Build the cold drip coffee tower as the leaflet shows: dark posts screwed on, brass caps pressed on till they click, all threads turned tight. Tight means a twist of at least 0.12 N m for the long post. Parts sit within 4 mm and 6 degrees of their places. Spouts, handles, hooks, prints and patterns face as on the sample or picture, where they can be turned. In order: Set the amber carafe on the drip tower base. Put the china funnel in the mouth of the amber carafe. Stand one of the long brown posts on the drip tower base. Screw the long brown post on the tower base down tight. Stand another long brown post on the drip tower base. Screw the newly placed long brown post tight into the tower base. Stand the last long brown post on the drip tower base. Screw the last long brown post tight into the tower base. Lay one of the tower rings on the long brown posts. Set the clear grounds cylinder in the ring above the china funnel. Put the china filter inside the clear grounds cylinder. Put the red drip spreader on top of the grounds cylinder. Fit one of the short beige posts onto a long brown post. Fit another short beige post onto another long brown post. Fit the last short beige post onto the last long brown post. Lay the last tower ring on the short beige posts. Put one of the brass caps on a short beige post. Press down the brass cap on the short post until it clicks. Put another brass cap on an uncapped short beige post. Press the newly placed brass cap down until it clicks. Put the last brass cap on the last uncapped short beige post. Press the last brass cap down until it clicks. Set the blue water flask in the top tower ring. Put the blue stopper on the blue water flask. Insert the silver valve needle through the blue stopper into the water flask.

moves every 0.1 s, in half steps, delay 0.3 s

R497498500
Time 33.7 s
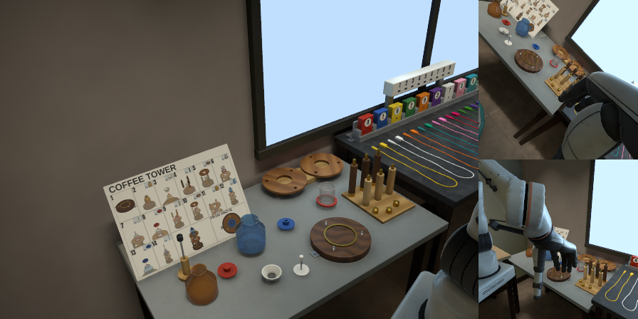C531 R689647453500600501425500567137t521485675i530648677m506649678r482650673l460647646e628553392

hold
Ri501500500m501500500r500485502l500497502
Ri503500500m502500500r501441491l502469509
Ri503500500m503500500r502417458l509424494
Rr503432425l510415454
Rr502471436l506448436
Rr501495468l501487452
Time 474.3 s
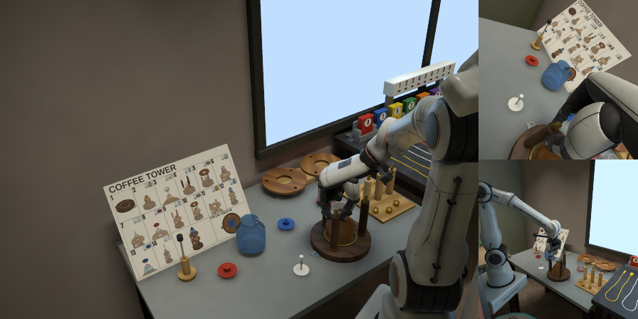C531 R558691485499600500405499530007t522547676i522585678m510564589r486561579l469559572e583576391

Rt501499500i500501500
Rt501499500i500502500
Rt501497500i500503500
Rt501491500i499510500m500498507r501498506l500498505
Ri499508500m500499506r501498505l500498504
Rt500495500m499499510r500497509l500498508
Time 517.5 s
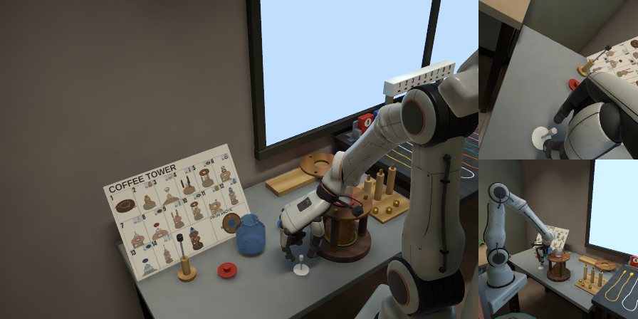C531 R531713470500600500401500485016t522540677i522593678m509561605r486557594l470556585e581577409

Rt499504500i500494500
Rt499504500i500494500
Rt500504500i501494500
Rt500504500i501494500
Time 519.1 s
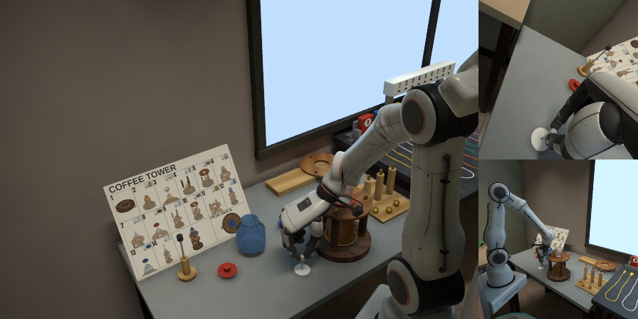C531 R531713470500600500401500485000t521550676i523578678m509562596r486557586l470557577e581577409

R509432506500502500500
R516418513500504500500m500501497r500502498l500501498
R523412517500508500500
R527408521499512499500
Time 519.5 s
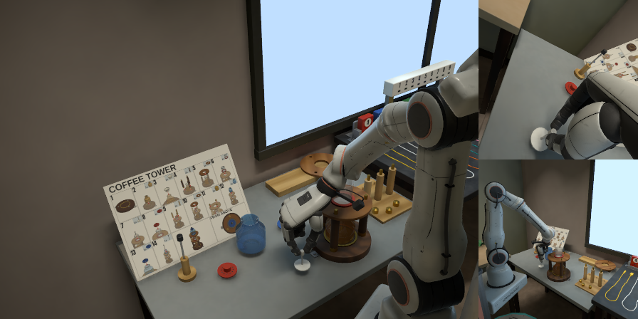C531 R531706470500600500401500485000t521550676i523578678m509562591r486558581l469558573e582576404

R527408521499512499500m500501499r499502499
R526406523499512499500
R526404523499512499500
R527404521499512499500
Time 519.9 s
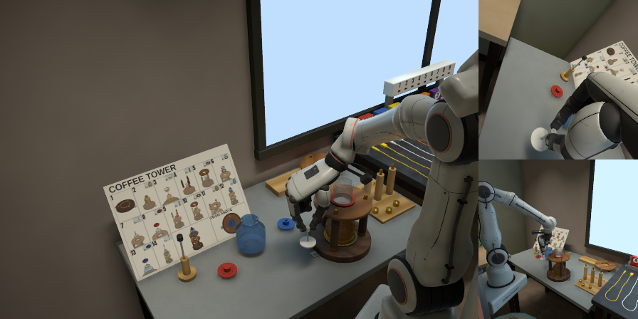C531 R536687474500600501400500492000t521550676i523578678m509563589r486560580l469559572e585576392

R528406523499512499500
R531406525499514499500
R534412528499514499500
R538412532499512499500
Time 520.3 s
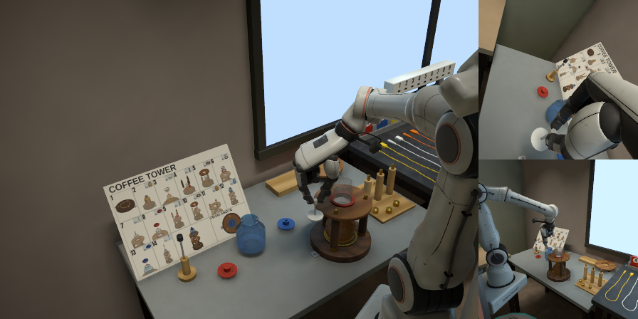C531 R542666478499600501400499501000t521550676i523578678m509564589r485561579l469559572e585577383

R543418537499512499500
R550426544499512499500
R561452552499512499500
R568480559499512499500
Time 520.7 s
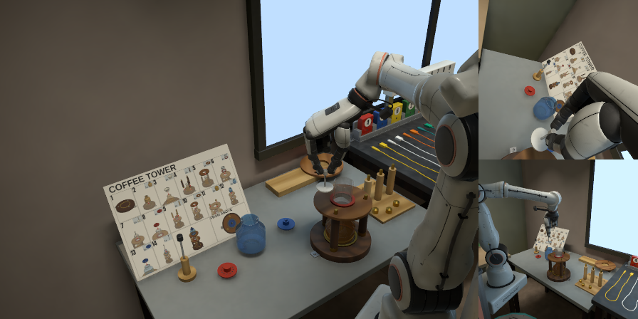C531 R549646484499600502401499510000t521550676i523578678m509564589r485561579l469559572e584577382

R558518549499508499500
R541546535499506499500
R521554518
R509548506
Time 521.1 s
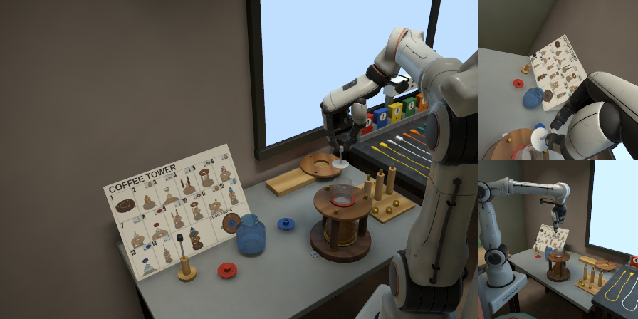C531 R562638495499600501402499519000t521550676i523578678m509564589r485561579l469559572e583576390

R501528499
hold
hold
R499498499
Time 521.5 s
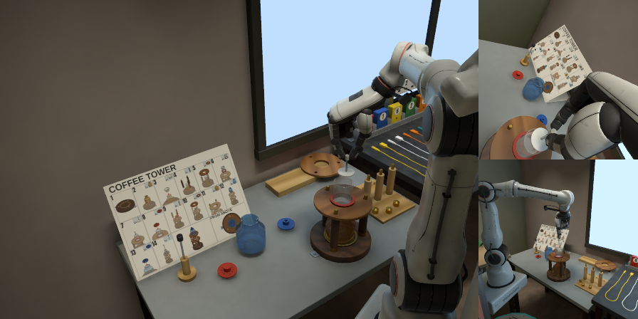C531 R566648499500600500402500521000t521550676i523578678m509564589r485561579l469559572e584576395

hold
hold
R496510501
R493522504499500501500
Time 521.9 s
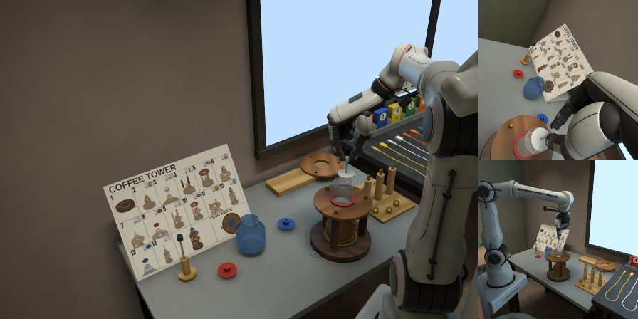C531 R566649498500600500402500521000t521550676i523578678m509564589r485561579l469559572e584576395

R493524504
R497520503
hold
R500502500
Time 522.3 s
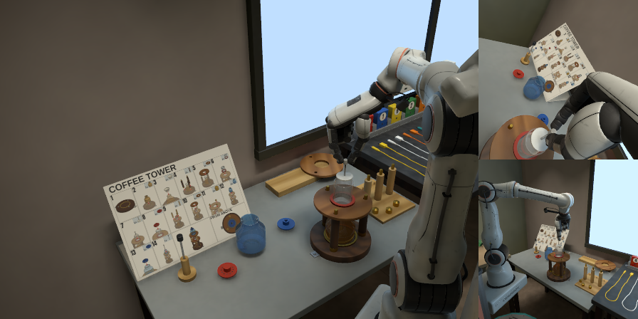C531 R565652499499600500402499521000t521550676i523578678m509564589r485561579l469559572e584576396

hold
hold
R500502497
R501504499
R500506500
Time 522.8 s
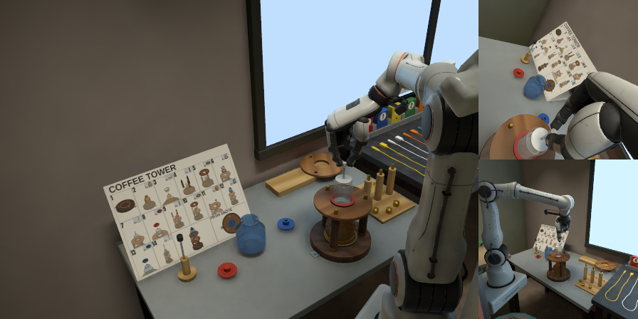C531 R565654499499600500402499521000t521550676i523578678m509564589r485561579l469559572e584576397

R500508500499500499500
R499510499
R499510499
R500508500
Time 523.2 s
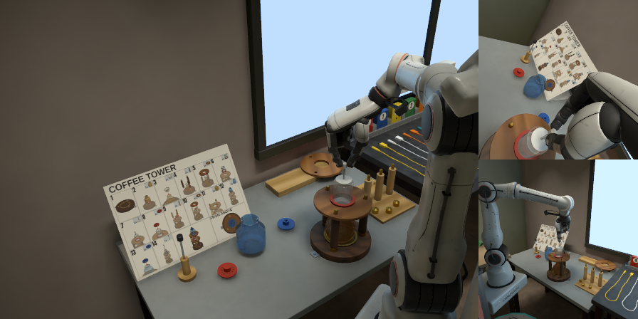C531 R565655499499600500402499521000t521550676i523578678m509564589r485561579l469559572e584576397

R500508500
R501506499
hold
R500500500
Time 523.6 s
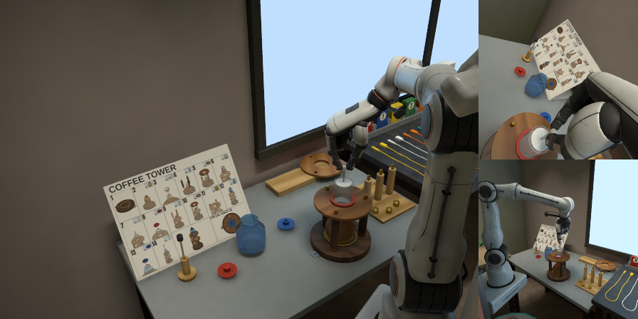C531 R565657499500600499402500521000t521550676i523578678m509564589r485561579l469559572e584576398

hold
hold
R500512497
R500526497
R500532500
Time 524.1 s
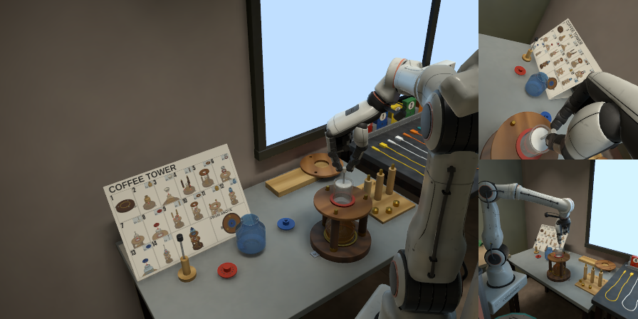C531 R565658499500600499402500521000t521550676i523578678m509564589r485561579l469559572e584576398

R500532500
R499530499
R500526497
R501514499
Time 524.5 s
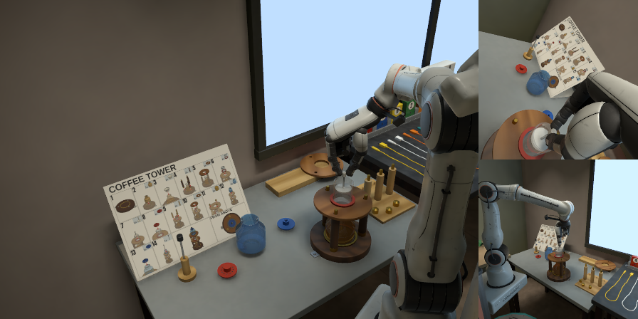C531 R565663499500600499402500521000t521550676i523578678m509564589r485561579l469559572e584576399

hold
hold
R499498499
hold
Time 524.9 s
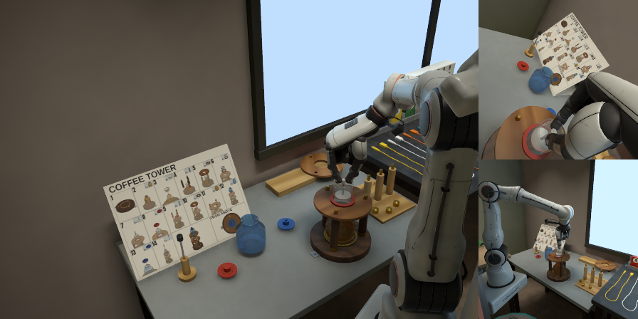C531 R565668499500600499402500521000t521550676i523578678m509564589r485561579l469559572e584576400

hold
R500498500t500504499i501496499
R500496500t499500500i500499500
Rt500499500i500501500
R500496500t501498500i500501500
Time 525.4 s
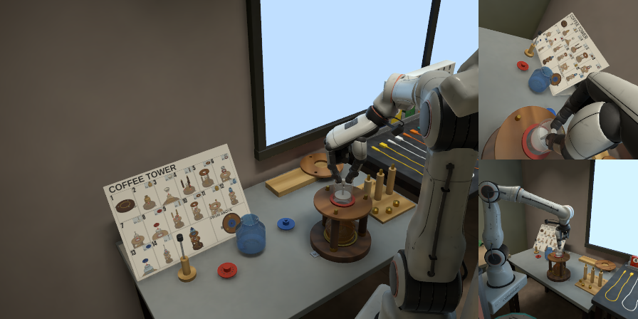C531 R565668499500600499402500521000t521550676i523578678m509564589r485561579l469559572e584576400

R500496500t501498500i500502500
R501496499t500498500i499502500
Rt500499500i499503500m500499502r500499501l500499501
Rt500501500i499504500m500498507r500498506l501498505
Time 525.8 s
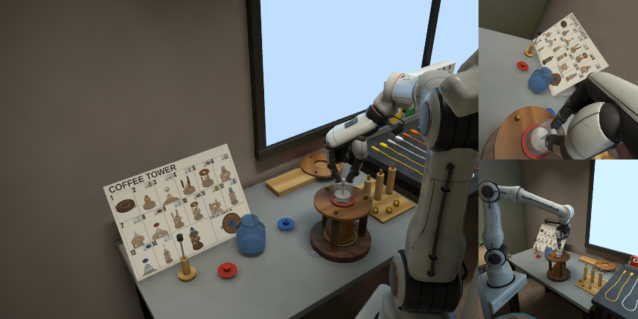C531 R565668499500600499402500521003t521547677i523580679m509564589r485561579l469559572e584576400

Rt500503500m500499505r500498505l502496506
Rm500499509r500498508l501498507
R499496499m499500506r500500505
R499484499m499501505r500501504l500500503
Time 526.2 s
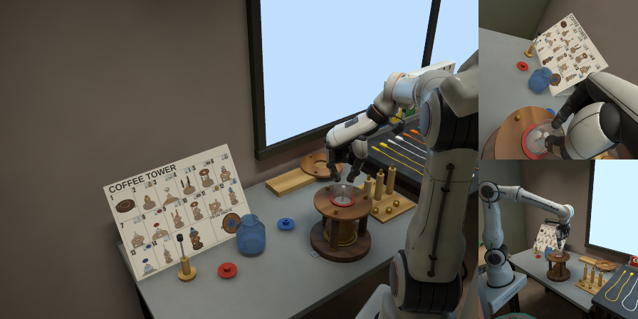C531 R565667499500600499402500521005t521547677i522583679m509562593r486559583l469557575e584576400

R500468500m500500503r500500503l501500502
R500460500m500500503r500498504l501500502
R500460500m500500503l501500503
R500476500m500500503
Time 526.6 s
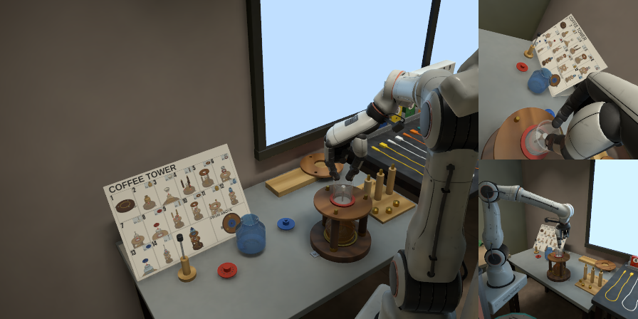C531 R565665499500600499402500521003t521549677i522584679m509563601r486559590l469556581e584576399

R500492500r500500501
hold
hold
Rt500498500i500503500m500500501
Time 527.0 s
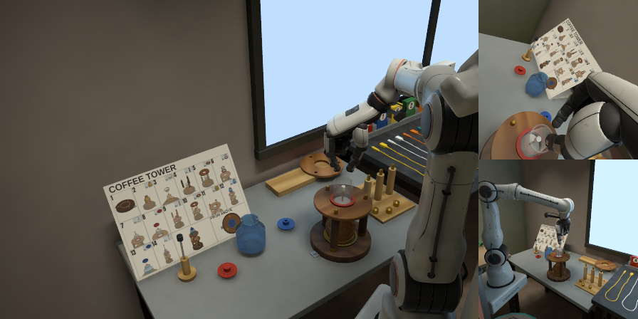C531 R565659499500600500402500521003t521549677i522584679m509562605r486557593l470555584e584576398

Rt499485503i499519503m499501516
Rt499462504i502534504m498514545
Rt501451501i506547501m496551565
Rt501453495i510542496m500580551
Ri508527495m502568523
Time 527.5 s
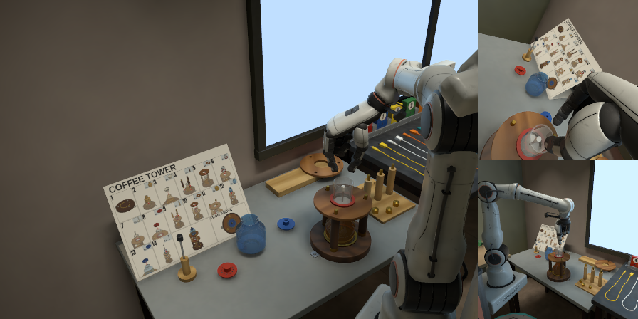C531 R565659499500600499402500521019t521539679i522597681m508562617r486557594l470556584e584576398

Ri506513496m503535502
Ri503505498m502512499
hold
Ri500501500
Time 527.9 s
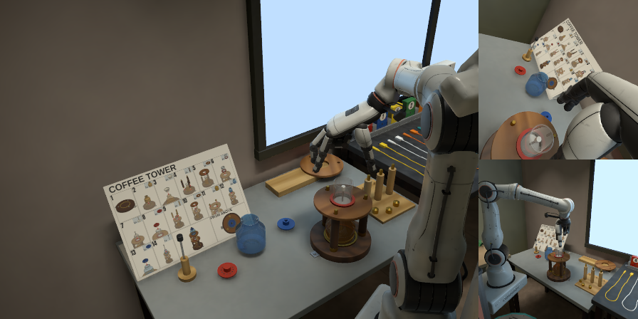C531 R565659499500600499402500521136t521487676i532646678m508643679r486557594l470556584e584576398

hold
hold
hold
R477492492t500506501i500495501m500498500
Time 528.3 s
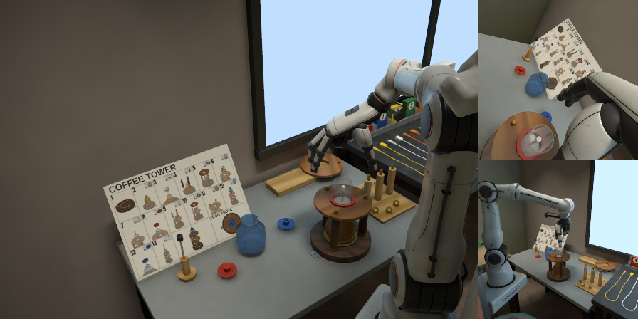C531 R565659499500600499402500521137t521485675i534649677m509649678r486557594l470556584e584576398

R452488483t500512501i500489501m500492500
R429500478500496500500t500515501i500486501m500488500
R418520475t500513500i500488500m500488500
R412534472501496501500t500512500i500489500m500488500
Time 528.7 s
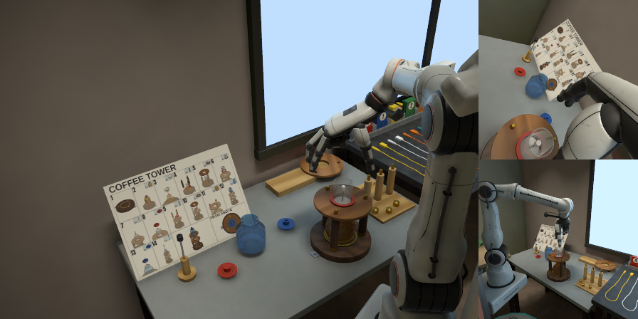C531 R562658498500600499402500521137t521488676i533645678m509648678r486557594l470556584e584576397

R411544471501494501500t500513500i500489500m500488500
R411548471503494503500t500514500i500489500m500488500
R411550471503494503500t500512500i500489500m500488500
R414548471501494504500t500510500i500489500m500488500
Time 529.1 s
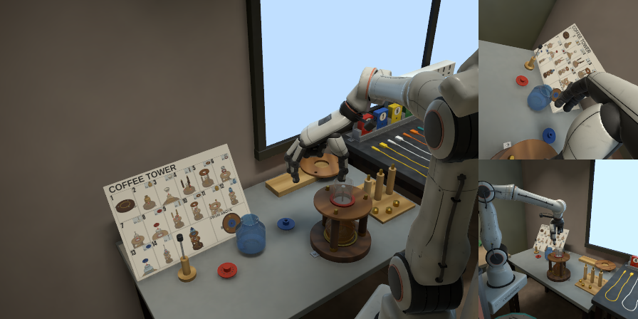C531 R544663493501600499402501518102t522506677i533628678m509631678r486557594l470556584e584576393

R414548473501494504500t500509500i500489500m500488500
R411552471501494504500t500508500i500488500m500488500
R412550472501494504500t500508500i500488500m500488500
R412550472500494503500t500509500i500487500m500488500
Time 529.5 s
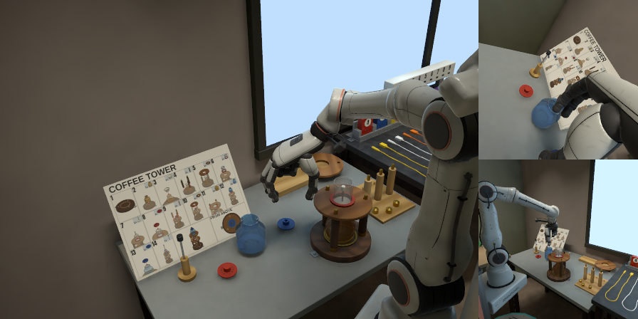C531 R524674487501600499401501513072t521521677i533613678m509615678r486557594l470556584e584576394

R412550472503494503500t500509500i500488500m500488500
R414550473503494503500t500510500i500494500m500494500
R415550472501494504500t500504500i500496500m500495500
R416554473501496504500t500503500m500497500
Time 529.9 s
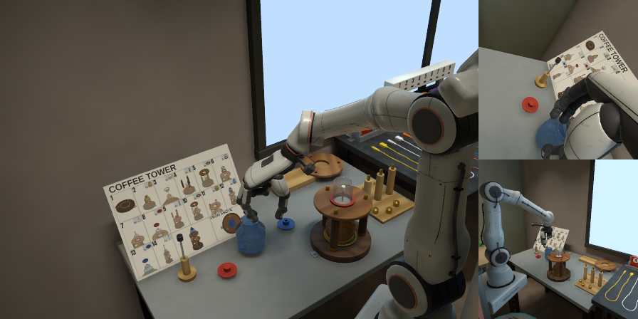C531 R505685481501600499400502509045t521532677i533597678m509600678r486557594l470556584e581576401

R422560473501496504500m500499500
R436568479501496504500t500505499i500497499m500498499r500500497l500500498
R453570485t500501500i500500499m500499500r500501500l500500501
R476562493t500501500i500501500r500500501l500500501
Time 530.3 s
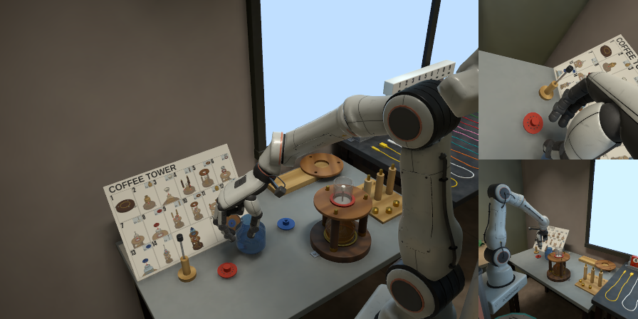C531 R486697475502600500400502505032t522539677i533591678m509593678r486557594l470556584e574577409

R494550500
R501528501
R503508500
hold
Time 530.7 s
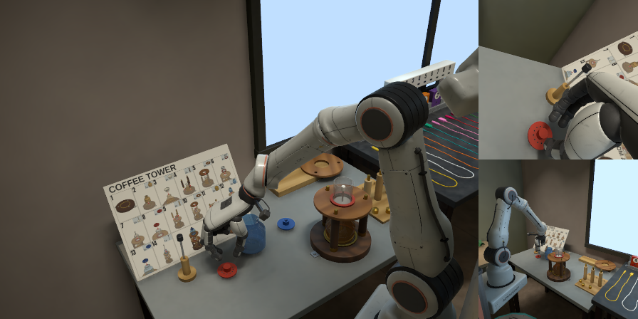C531 R477711472501600500400501503030t522541677i533591678m509592678r486557594l469556585e564581417

hold
hold
hold
R501502499
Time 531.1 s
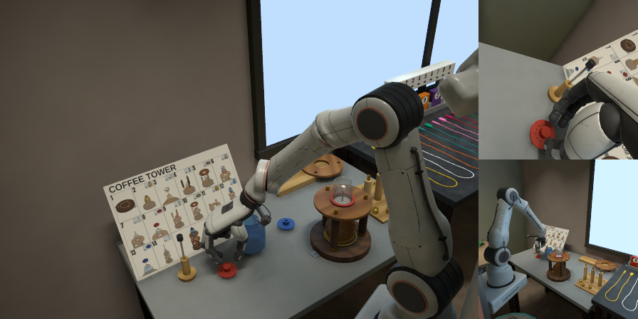C531 R477714473500600500400500503030t522541677i533592678m509592678r486557594l469556585e563581419

R500504497
R499506496500498500500
R499506496
R500508494
R501510496
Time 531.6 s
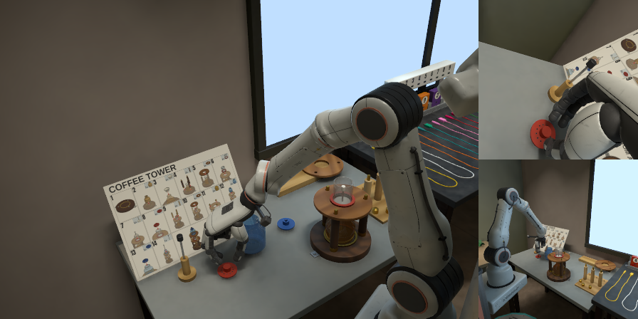C531 R477714472500600500400500503030t522541677i533592678m509592678r486557594l469556585e563582419

R500508497
R500508497
R501508499
R503508500
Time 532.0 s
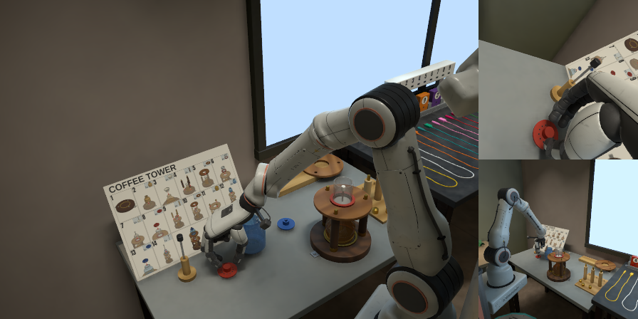C531 R477716472500600500400500503030t522541677i533592678m509592678r486557594l469556585e562582420

R501508501
R500508500
R501508499
R501508499
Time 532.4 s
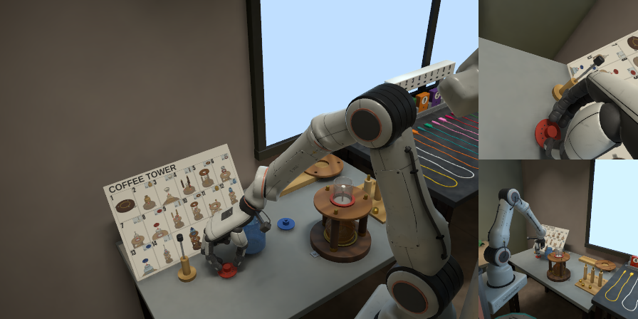C531 R477718471500600500400500503030t522541677i533592678m509592678r486557594l469556585e561583421

R501508499
R501508499
R501508499
R503498500
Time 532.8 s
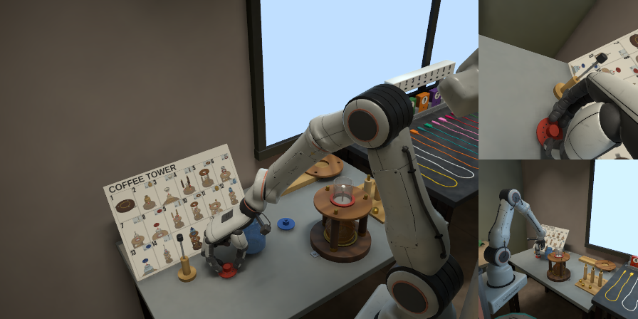C531 R477720471500600500400500503030t522541677i533592678m509592678r486557594l469556585e560583422

hold
hold
hold
hold
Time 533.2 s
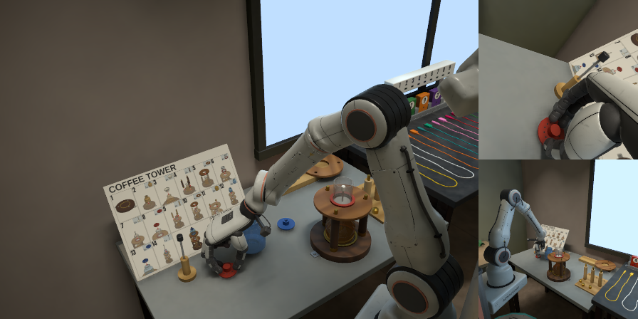C531 R477721471500600500400500503029t522541677i533591678m509591678r486557594l469556585e559583423

hold
Rt500502500i500498500m500498500
Rt500505500i500495500m500495500
Ri500495500m500495500
Rt500504500i500494500m500495500
Rt500504500i500494500m500495500
Rt500499500i500494500m500495500
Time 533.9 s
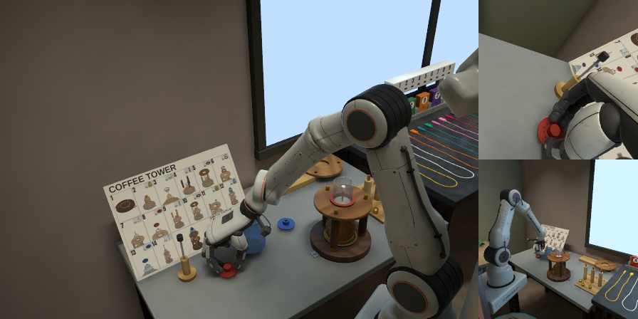C531 R477721471500600500400500503025t522543677i533589678m509589678r486557594l469556585e559583423

Ri500494500m500495500
Rt500504499i500498499m500499499r500500499
Rt501511498i499499499m500499499r500500497l501500497
Rt501513497i499499499r500500496l501501496
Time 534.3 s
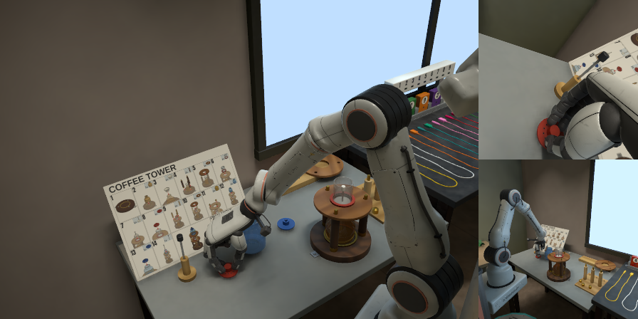C531 R477721471500600500400500503016t522546677i534582679m509583678r486557594l469556585e559583423

Ri499497498m500497498r500500496
Ri499494498m500495498r500500496l501501496
Rr500500496
Rr500501496l501501497
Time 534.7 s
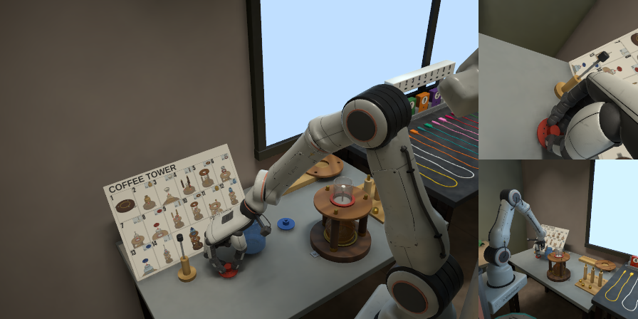C531 R477721471500600500400500503014t522548677i533582678m509583678r486557591l470556582e559583423

Rm499495498r500501496l500501497
hold
Ri499495499r500501496l500501497
hold
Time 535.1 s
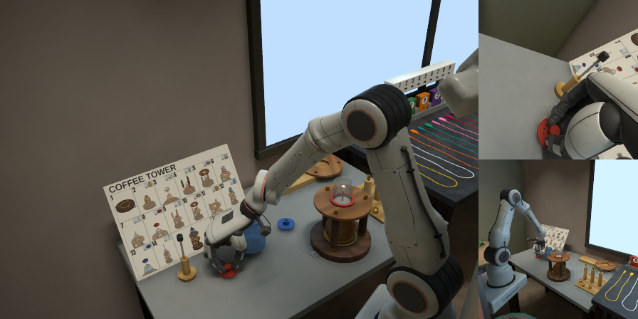C531 R477721471500600500400500503013t522548676i534582678m509583678r486557586l470557578e559583423

R501498499r499501497l500501497
hold
Rr499502498
hold
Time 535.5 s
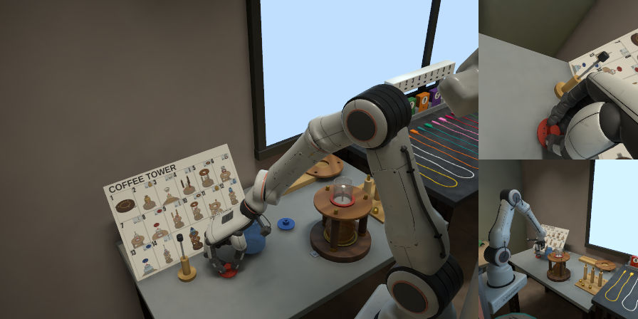C531 R477721471500600500400500503013t522548676i534581678m509582678r486558582l470559574e559583423

hold
R503474500
R507446501
R520424506i499495498r500501499
R537416511500502500500
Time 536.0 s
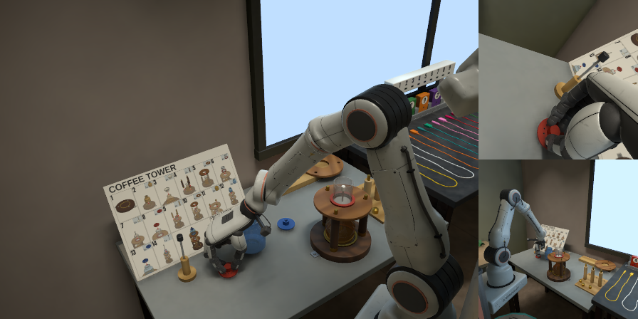C531 R477721471500600500400500503013t522548676i534581679m509582678r485560580l469559572e559583423

R550412515500504500500t501511497i499494498m500495498
R558410518499504499500t501512497m500494498
R562412517497504497500t501513497i499493498
R565414520499506499500t501513496
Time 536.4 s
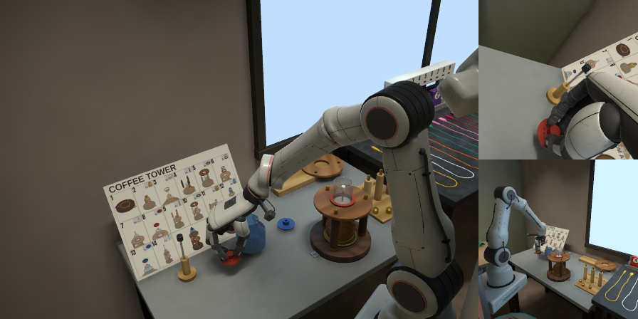C531 R481707472499600501400499503013t522548676i534581678m509582678r486561579l469559572e568579415

R567416521499506499500m500494497
R569418521497504497500
R571422522499504496500
R575424524499506496500
